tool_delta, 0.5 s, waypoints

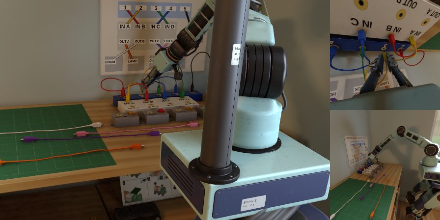R -53 418 1462, -53 74 41, -62 -1 -78, 12. Base. Camera 501, 2 34 94, 100 -6 0

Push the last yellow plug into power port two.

R497500505500500500494 B500500500
